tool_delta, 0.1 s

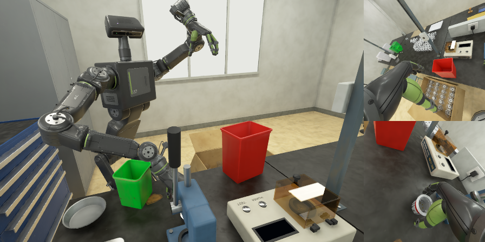R -28 489 514, 0 100 1, 94 0 -34, 75, tips 15 2 124, 24 92 126, 6 92 125, -10 41 65, -21 39 59. L 92 -20 852, 0 100 0, -87 0 49, 96, tips 15 12 123, 21 -106 124, 4 -106 125, -13 -107 122, -28 -104 102. Camera 1300, -2 33 94, 100 5 0

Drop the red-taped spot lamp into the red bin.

R500500500500500500491t500504500i500496500m500495500r500500499l500500500 L500500500500500500500
